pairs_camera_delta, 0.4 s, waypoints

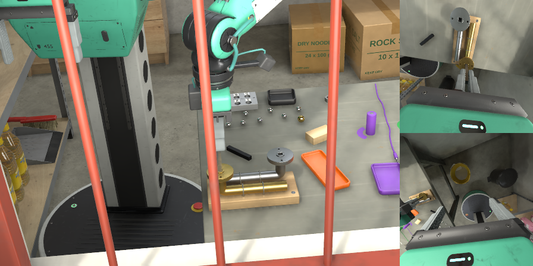R -262 -130 1047, 8 84 53, -99 0 14, 110. L 34 15 1125, 8 84 54, 3 54 -84, 7. Camera 755, -8 -84 -53

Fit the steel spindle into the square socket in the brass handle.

R: position x=+0 y=+0 z=+0 | L: position x=+1 y=+9 z=+5 rotation rx=-0.3 ry=+0.1 rz=+0.0 grip=-7
